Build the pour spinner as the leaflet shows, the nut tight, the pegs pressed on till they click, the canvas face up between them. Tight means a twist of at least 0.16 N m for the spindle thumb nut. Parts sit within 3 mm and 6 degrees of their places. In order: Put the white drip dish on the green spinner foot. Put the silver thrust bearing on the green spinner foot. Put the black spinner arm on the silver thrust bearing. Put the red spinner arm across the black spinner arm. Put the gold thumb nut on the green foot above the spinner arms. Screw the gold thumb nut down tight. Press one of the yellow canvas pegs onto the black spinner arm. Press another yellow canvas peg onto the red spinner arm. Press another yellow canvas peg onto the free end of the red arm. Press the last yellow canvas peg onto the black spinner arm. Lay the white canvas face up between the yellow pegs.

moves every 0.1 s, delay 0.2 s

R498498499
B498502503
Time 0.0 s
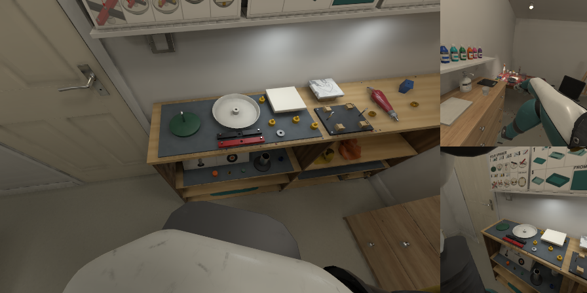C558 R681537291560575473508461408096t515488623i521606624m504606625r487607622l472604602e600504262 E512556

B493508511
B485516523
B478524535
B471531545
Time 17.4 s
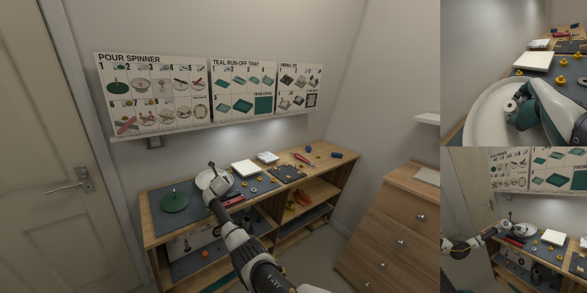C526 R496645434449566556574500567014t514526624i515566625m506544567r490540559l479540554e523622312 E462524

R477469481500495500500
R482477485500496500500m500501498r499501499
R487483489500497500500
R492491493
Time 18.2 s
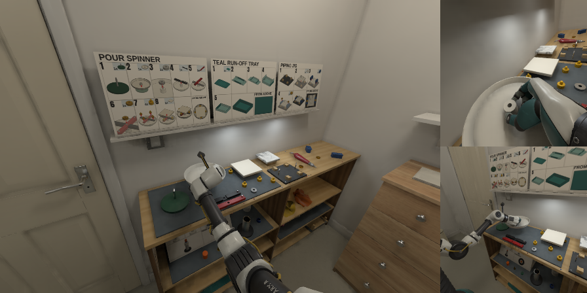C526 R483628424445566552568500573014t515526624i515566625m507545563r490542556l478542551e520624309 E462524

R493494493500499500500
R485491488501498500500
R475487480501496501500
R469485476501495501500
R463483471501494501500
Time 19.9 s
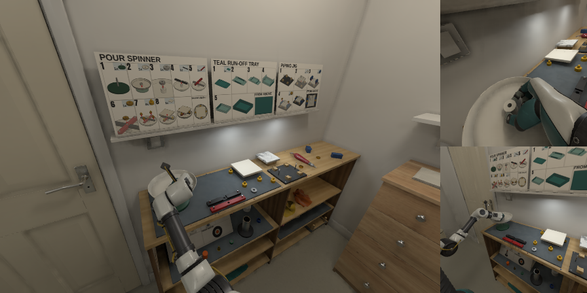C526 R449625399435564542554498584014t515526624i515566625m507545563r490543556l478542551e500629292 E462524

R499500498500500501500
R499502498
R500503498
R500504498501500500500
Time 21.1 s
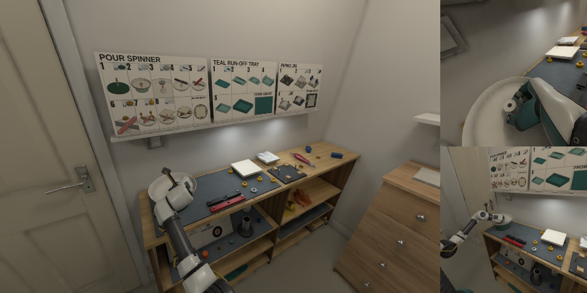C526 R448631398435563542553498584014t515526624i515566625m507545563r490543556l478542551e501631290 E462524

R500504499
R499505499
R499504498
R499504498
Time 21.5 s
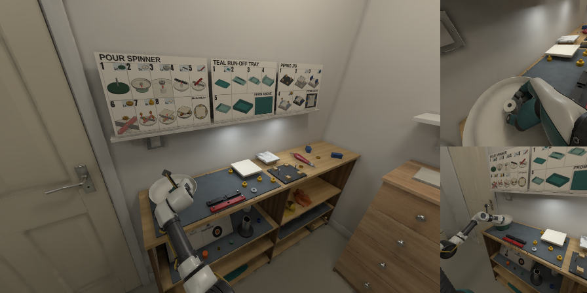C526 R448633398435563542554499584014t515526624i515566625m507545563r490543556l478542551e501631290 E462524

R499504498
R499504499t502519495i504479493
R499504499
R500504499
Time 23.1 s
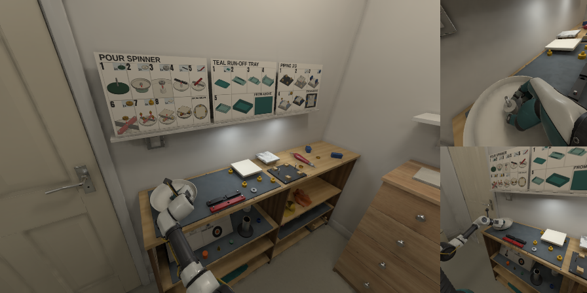C526 R448643398435563542554498584014t514527624i516567625m507545563r490543556l478542551e503633288 E462524

hold
hold
hold
Rt502514496i501484495
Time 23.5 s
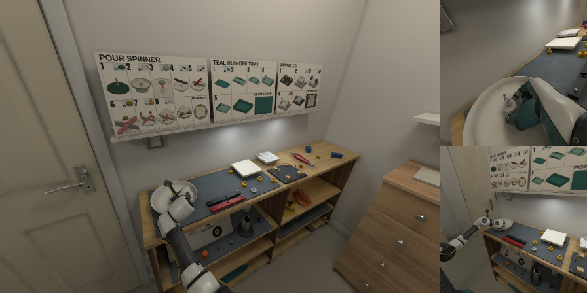C526 R448644398435563543554498584014t515526624i516566625m507545563r490543556l478542551e503633288 E462524

Rt501505499i500495499
Rt500499500i500501500
Rt500497500i501503500
Rt500495500i501505500
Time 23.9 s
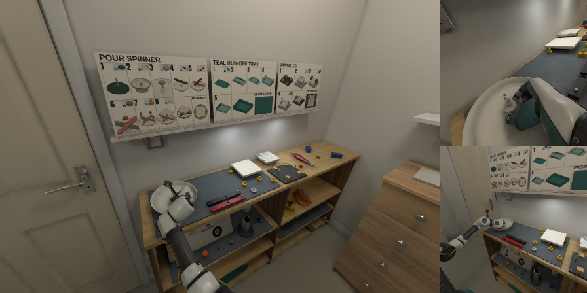C526 R448644398435563542554498584015t515526624i515567625m507545563r490543556l478542551e503633288 E462524

Rt500492500i500508500m500499505r500498504l500498503
Rt500494500m500498507l501497505
Ri499503500m500498508r500498507l501498506
R501498498m500500506r500500504
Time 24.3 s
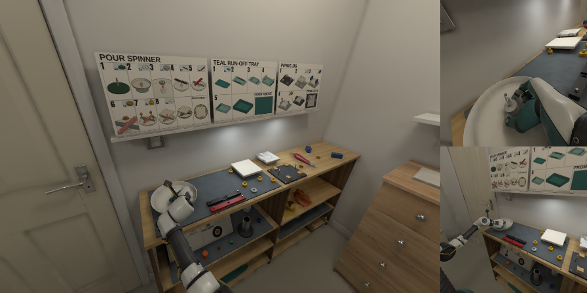C526 R448644398435563542553498584024t515520624i516574625m507544565r490542558l478541552e503633288 E462524

R503495497m500501504r500500502l500500503
R505491495m500501503r500500502l500500502
R509486493r500500502l500500502
R515482493r500500502
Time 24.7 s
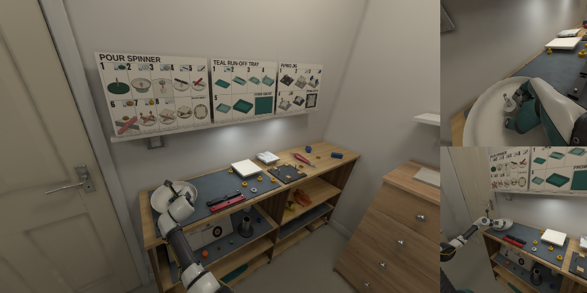C526 R449643398435563542554499584027t515517624i515576625m507543573r490541563l478540557e503633288 E462524

R527476497500503500500r500500502
R538471503500506500500
R547474507501509501500r500499501
R552481509501510501500l501499501
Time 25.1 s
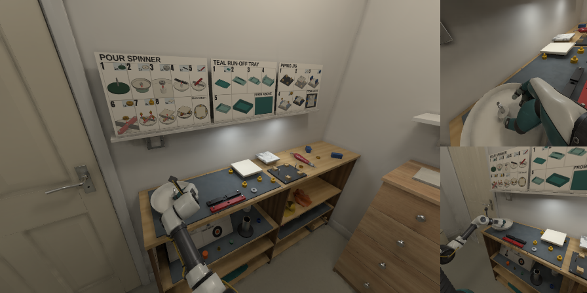C526 R456636397436563544555499583027t515517624i515576625m507544574r490541565l478540559e507635287 E462524

R554489510501511501500
R555493510501512501500
R555499510501512501500
R555502510501512501500
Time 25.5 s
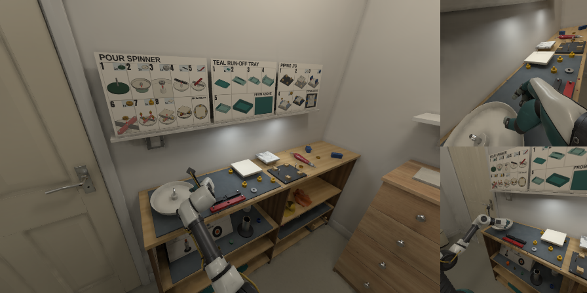C526 R476630401441561553566499575027t515517624i515576625m507544574r490540566l479539560e518636291 E462524

R555505510501513501500
R555507510501513500500
R554510510501513500500
R555511510501512501500
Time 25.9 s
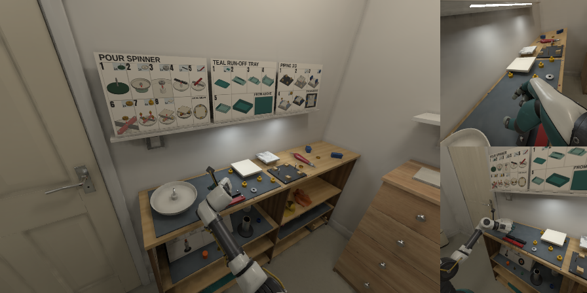C526 R501632406451560564579499561027t515517624i515576625m507544574r490540566l479539560e538636294 E462524

R554512510501512501500
R554512510501512501500
R553513510500512501500
R552513510500512501500
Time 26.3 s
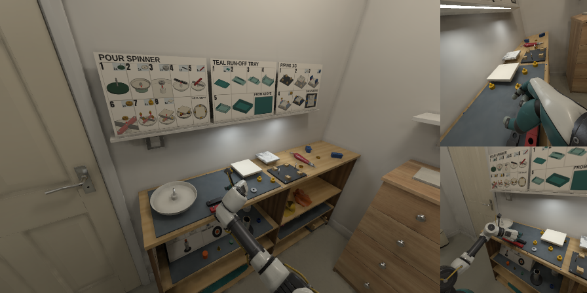C526 R520637411460558571587499550027t515517624i515576625m507544574r490540566l479539560e550634295 E462524

R548512510501510500500
R543510508501509500500
R533506506501507500500
R523503504500505500500
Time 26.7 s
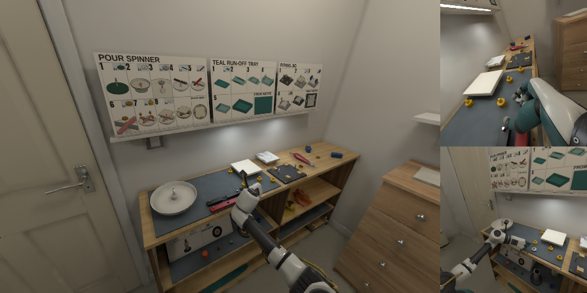C526 R539642415470557576593500537027t515517624i515576625m507544574r490540566l479539560e562629297 E462524

R512501502
hold
hold
hold
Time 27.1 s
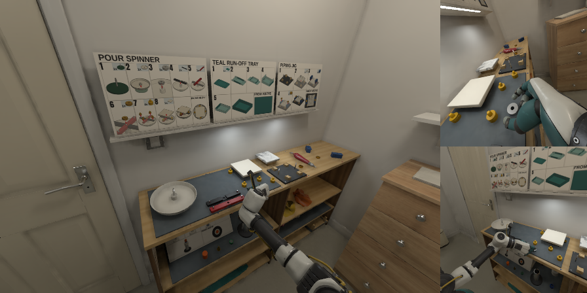C526 R548644417474557578595500532027t515517624i515576625m507544574r490540566l479539560e566626298 E462524

hold
hold
R499498499
R498498499
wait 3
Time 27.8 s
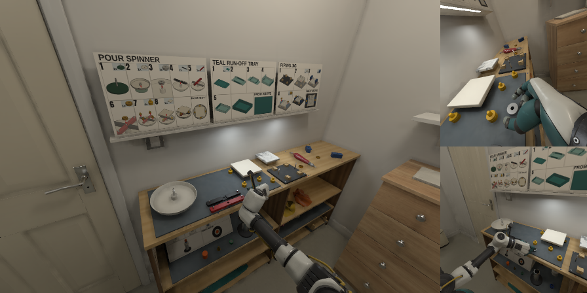C526 R548644417474557578595500532027t515517624i515576625m507544574r490540566l479539560e566626298 E462524

R504506503495500498500t500498500i500502500
R508514506490500497500
R507516508490501497500
R503512506494501498500
R500508504
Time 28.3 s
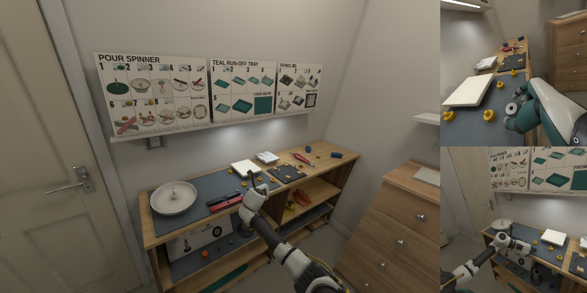C526 R549647418475562574595500532029t515516624i515577625m507544574r490540566l479539560e564626300 E462524

R499504502
hold
hold
hold
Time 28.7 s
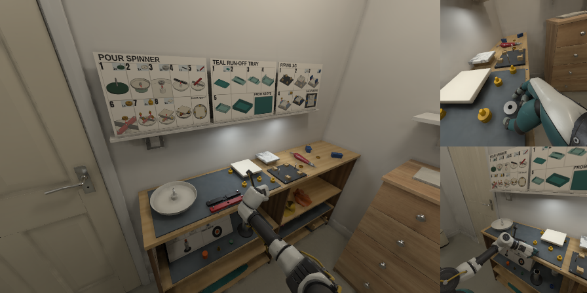C526 R550652420477567571595500531030t515516624i515577625m507544574r490540566l479539560e560626301 E462524

Rt500505500i500495500
hold
Rt500505500i500495500
Rt500504500i500495500
Rt500504500i500495500
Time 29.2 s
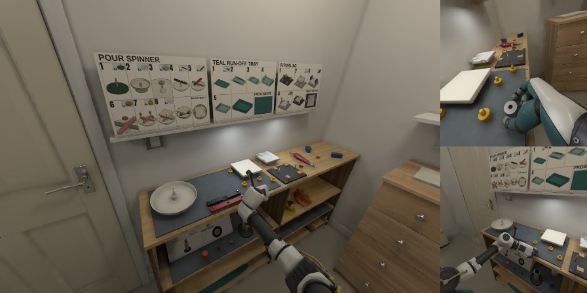C526 R550652421477567571595500531025t515518624i515574625m507544574r490540566l479539560e560626302 E462524

Ri500495500
Rt500504500i500495500
Rt500499500i500495500
Rt500501500i500497500
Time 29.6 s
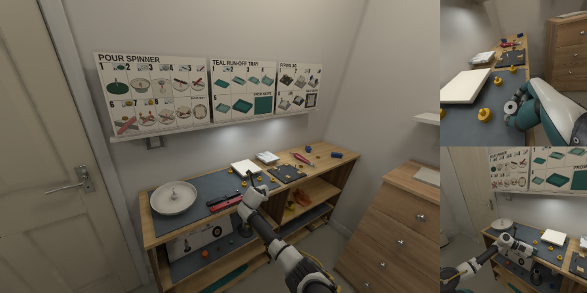C526 R550652421477567571595500531019t516522624i515569626m507544574r490540566l479539560e560626302 E462524

R499499499t500506499i501493498m500500499r500500499l500501499
Rt500512498i501489497m500500497r500500497l500500497
Rt501514497i502488496l501500497
R500496499t500515497i501487497m500500497r500500497l501500497
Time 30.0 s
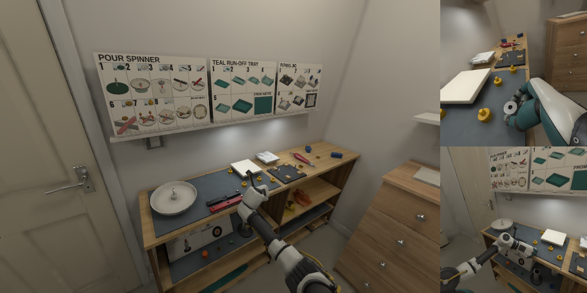C526 R550652421477567571595500531018t516522624i515567626m507544574r490540565l479539559e560626302 E462524

R500492499t500510498i501492498m500500497r500500497l501501497
R495485498500499500500t500507499i500494499m500500497
R485479496500497500500m500500497r500500497l500500498
R471477493500495500500m500500497r500501498l500500498
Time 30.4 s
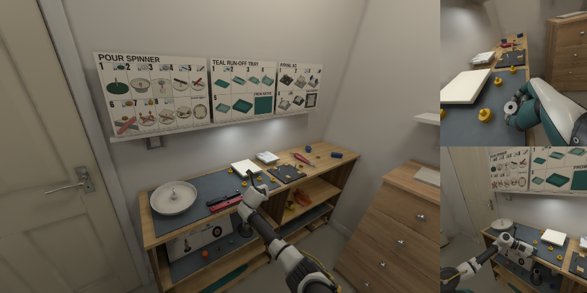C526 R549650420477567571595500531017t515523624i515567626m507544569r490540561l479540555e561626302 E462524

R458478490500492500500t501508499i501491498m500500497r500501498
R450480488500491500500t502510498i502490497m500500497r500501498l500501498
R446481488500490500500t502511498i502488497
R445481488500489500500t502513497i502487496m500501498r500501498
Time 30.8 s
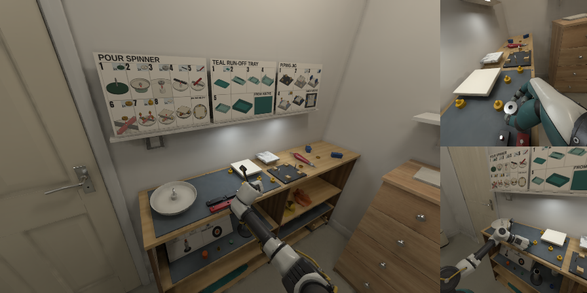C526 R538643418472567569593500538017t515523624i515567626m507544566r490541559l479540553e558627302 E462524

R446482488500488500500t501515496i502486496l500501499
R446482488501488500500
R446483487501489500500r499501499
R446483487500489500500m500500499
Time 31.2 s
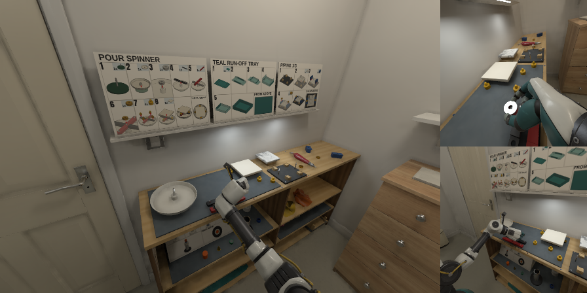C526 R517637413462567564586500551017t515524624i515566625m507545563r490542557l479541552e547631301 E462524

R446484488500488500500r499501499
R446484488500488500500
R445486487500488500500
R445486487500488500500
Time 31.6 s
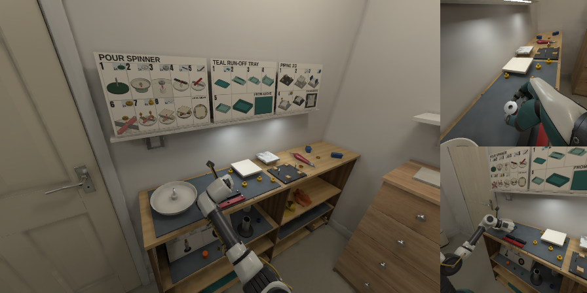C526 R496631409453567558577500563017t515524624i515566625m507545563r490542556l478541551e532633299 E462524

R445488487500488500500
R445490488500488501500
R444492487500489501500
R446495488501489501500
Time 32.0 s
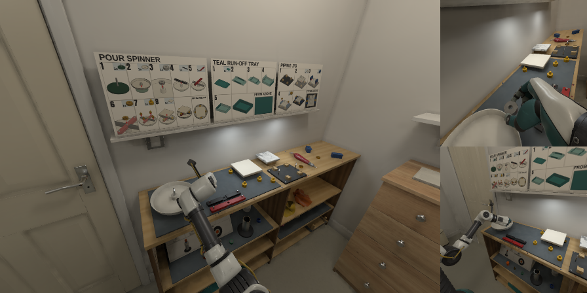C526 R474627404445567549567500575017t515524624i515566625m507545563r490543556l478541551e517633297 E462524

R452498489501491500500
R461501491500492500500
R471501493500495500500
R483501495500497500500
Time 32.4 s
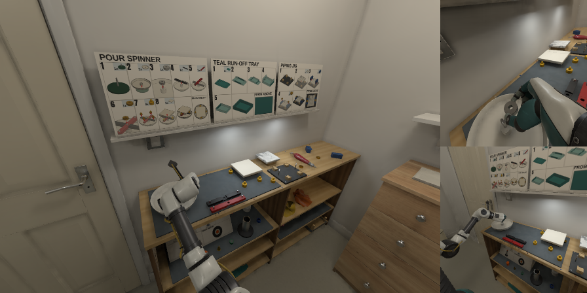C526 R454626400439567542556500583017t515524624i515566625m507545563r490543556l478541551e504630294 E462524

R492500496
R498498498
hold
hold
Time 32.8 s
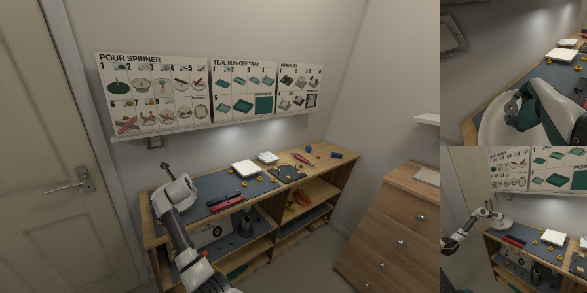C526 R448627399437567539553500585017t515524624i515566625m507545563r490543556l478541551e499628293 E462524

hold
R500500499500500501500
R500501499
R501504499
R500504499
R500504499
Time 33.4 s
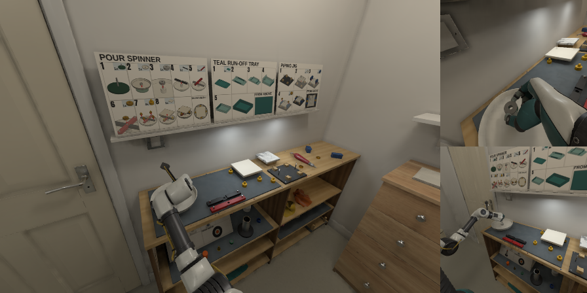C526 R448628399436567539553501585017t515524624i515566625m507545563r490543556l478541551e499628293 E462524

R500503499
R500504498
R500504498
R500504498
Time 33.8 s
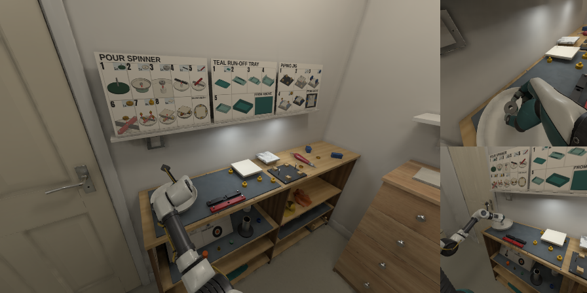C526 R448630399436567539553501585017t515524624i515566625m507545563r490543556l478541551e500629292 E462524

R500504499
R500504499
R500504499
R500504498
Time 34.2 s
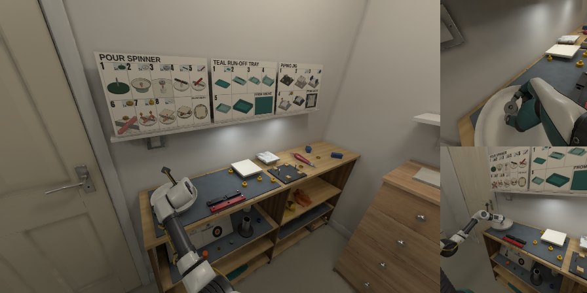C526 R448633399436567539553501585017t515524624i515566625m507545563r490543556l478541551e500629292 E462524

R500504498
R500504498
R500504499
R500504499
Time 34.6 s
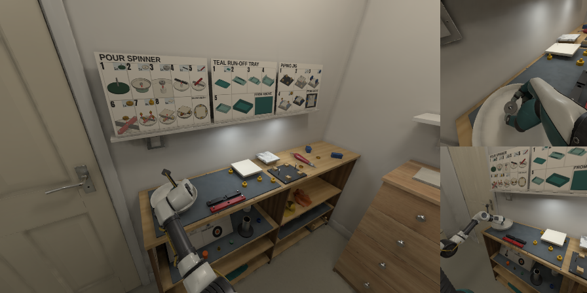C526 R448635399436567539553501585017t515524624i515566625m507545563r490543556l478541551e501630291 E462524

R500504499
R500504498
R500504498
R500504498
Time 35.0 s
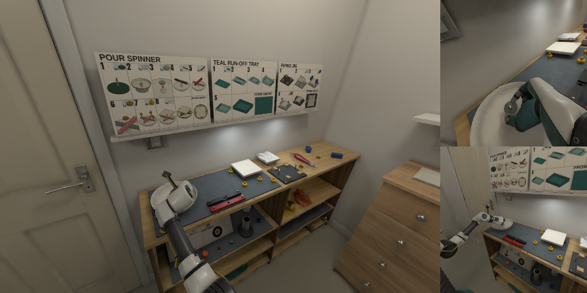C526 R448637399436567539553501585017t515524624i515566625m507545563r490543556l478541551e501630291 E462524

R499503499
hold
hold
R500498498t503515497
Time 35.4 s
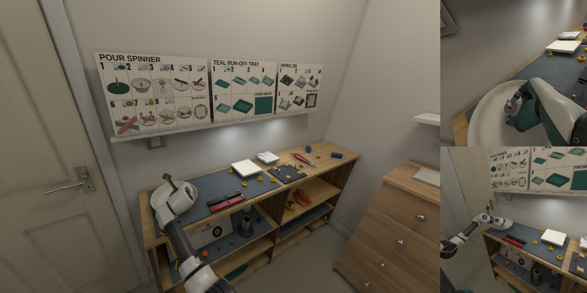C526 R448639399436567539553501585017t515524624i515566625m507545563r490543556l478541551e502631290 E462524

hold
Rt502511498i501489498
Rt500504499i501496499
Rt499499500i500501500
Rt499496500i500503500
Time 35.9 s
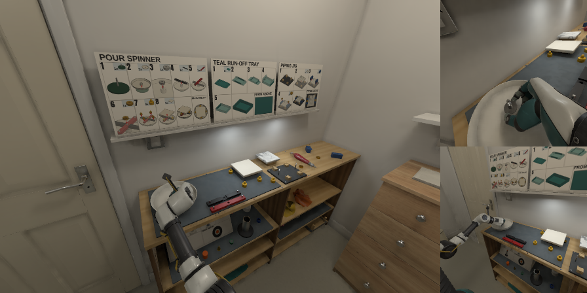C526 R448639399436567539553501585017t516524624i515567625m507545563r490543556l478541551e502631290 E462524

Rt499495500i500504500
Rt500492500i500510500m500499505r500500503l500499502
Rt500495500i500508500m500499506r500499504l500498505
Rt500498500i500505500m499501507r500498507l500499504
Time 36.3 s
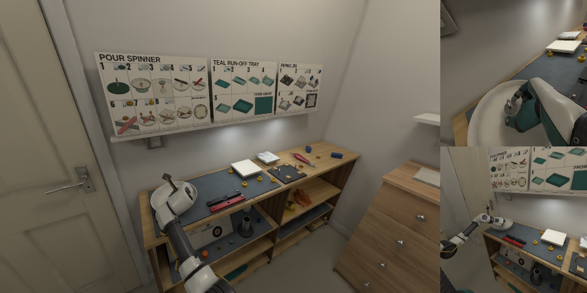C526 R448639399436567539553501585022t515521624i515570626m507545563r490543556l478541551e502631290 E462524

Rm499500506r500499504
Rm500500505r500501503l501500502
Rm500499504r500500502
R502495497
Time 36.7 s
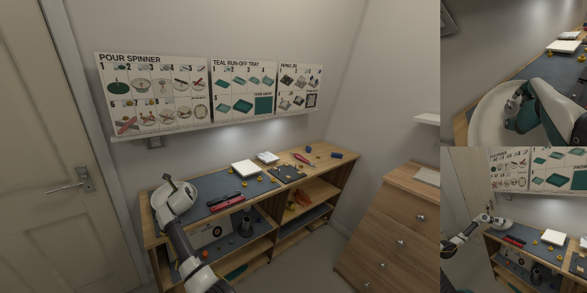C526 R448639399436567539553501585030t515516624i515578626m506544570r490541562l478540556e502631290 E462524

R505491495r500500502l500500502
R510486493r500500502
R515484493499501499500
R529486495494505494500r500499501l501500501
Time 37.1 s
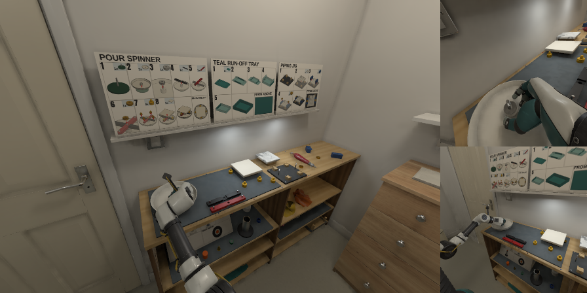C526 R449638398436567539553501585029t515516624i515578626m506543574r490541564l479540557e502631290 E462524

R542490498488509489500
R550494501484512485500l501499501
R553498503481514482500
R552500503480515481500
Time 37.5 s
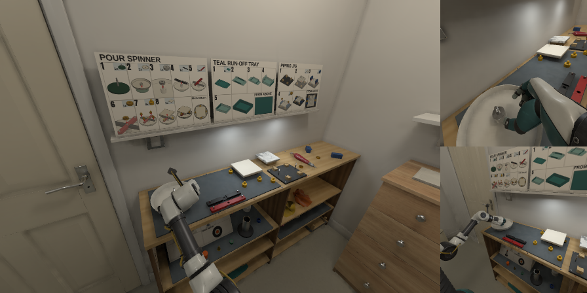C526 R462634397446576537559504580029t515516624i515578626m506543574r490540566l479540559e506631294 E462524

R552502504480516481500
R553503504481516481500
R552505504481515481500
R549506503483514483500
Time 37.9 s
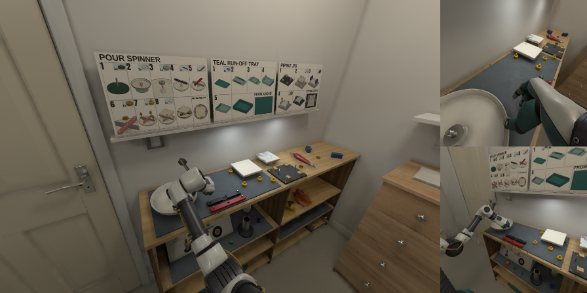C526 R480635398469592525573506568029t515516624i515578626m506543574r490540566l479539560e507626302 E462524

R542506503485512486500
R532505502489509489500
R523504501493505493500
R512502499497503496500
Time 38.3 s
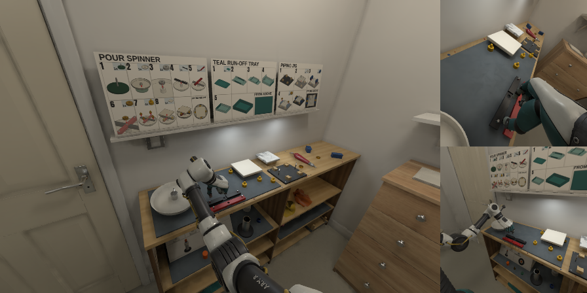C526 R500639399493600507586503552029t515516624i515578626m506543574r490540566l479539560e510618312 E462524

hold
hold
hold
R500507499500499500500
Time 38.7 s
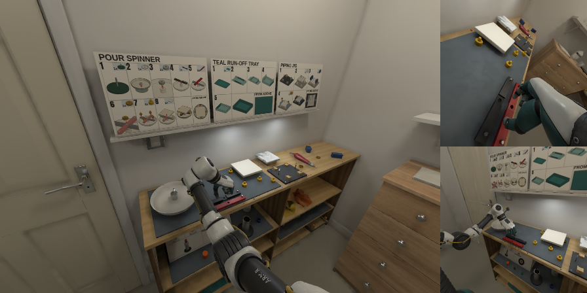C526 R507640399500600500588500547029t515516624i515578626m506543574r490540566l479539560e511616314 E462524

R500516499
R500520499
R500516499500500500500
R500513499
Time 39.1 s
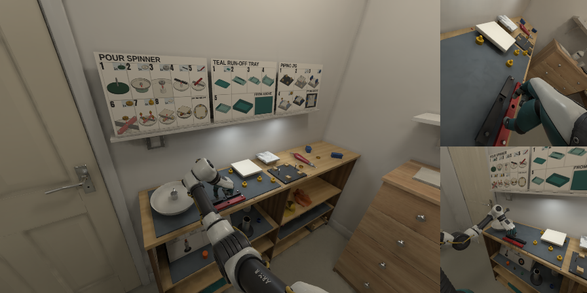C526 R507643399500600500588500547029t515516624i515578626m506543574r490540566l479539560e511617314 E462524

R500511499
R498506500
R497501502
R496498506
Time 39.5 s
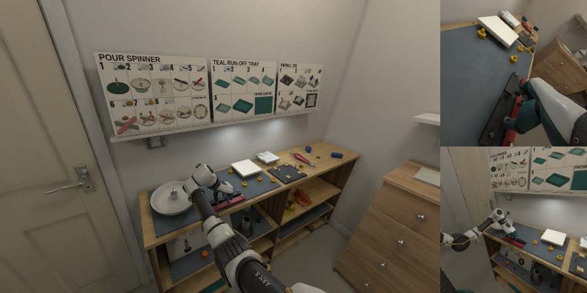C526 R507650399500600500588500547029t515516624i515578626m506543574r490540566l479539560e512618313 E462524

R495498508
R494497510
R494495510
R496487506
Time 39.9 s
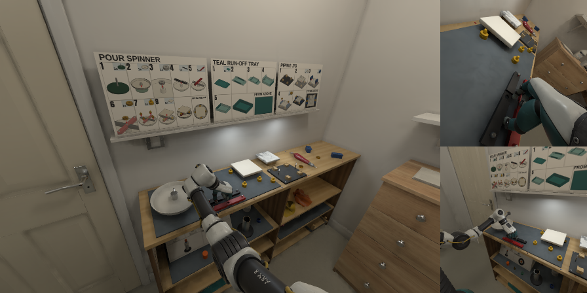C526 R505651401500600500588500547029t515516624i515578626m506543574r490540566l479539560e510616314 E462524

R499479503500497501500
R504478502502485505500
R509484504503473509500
R513492504504465511500
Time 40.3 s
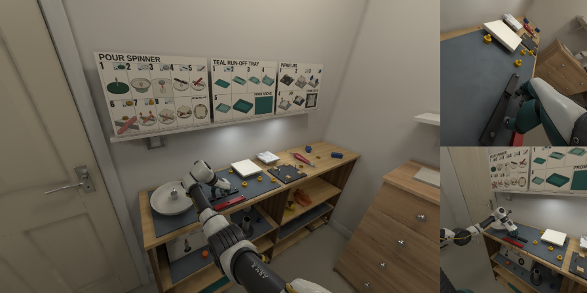C526 R504646405499600500587501550029t515516624i515578626m506543574r490540566l479539560e510613316 E462524

R513495505504463512500
R512497505504462512500
R511498506504462512500
R511498507504462512500
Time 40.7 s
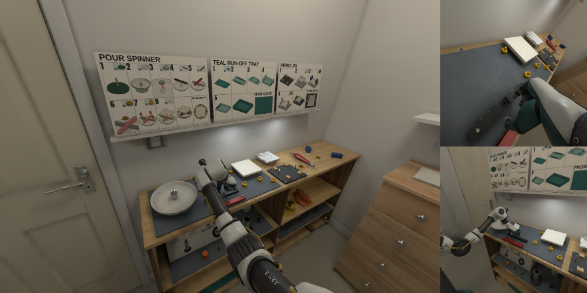C526 R507643407486599501561508579029t515516624i515578626m506543574r490540566l479539560e524620314 E462524

R511499507503462512500
R511498507503462513500
R511498506503463513500
R511498506504466512500
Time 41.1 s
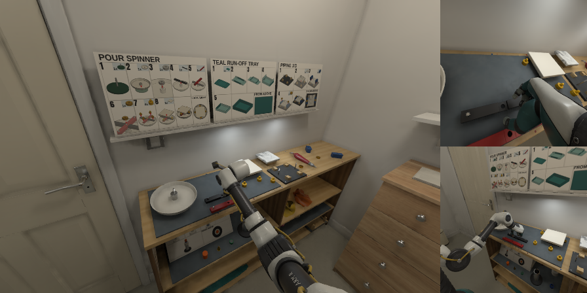C526 R511644410471596493506509599029t515516624i515578626m506543574r490540566l479539560e550618315 E462524

R509498506504471511500
R507498505503477508500
R504497503502484506500
R502497500501491503500
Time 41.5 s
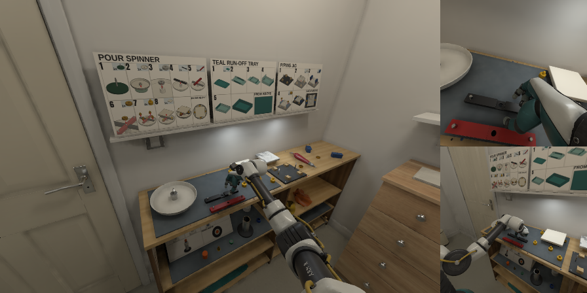C526 R514643412464592483467504594029t515516624i515578626m506543574r490540566l479539560e556611319 E462524

hold
R501498498
hold
hold
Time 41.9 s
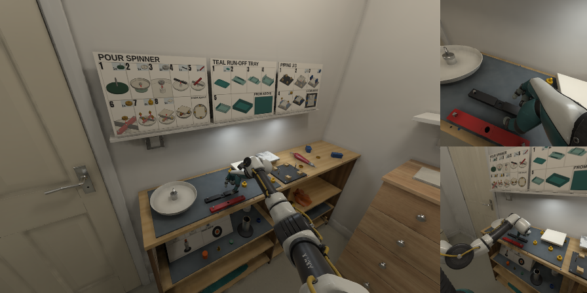C526 R515643413462590479452500588029t515516624i515578626m506543574r490540566l479539560e555606322 E462524

hold
R497505500t500504500i500495500
R494511502500501500500i501495499r500500499l500500499
R492515502i500496500r501500500l500501500
R493512501t500504499i500495499r500500499
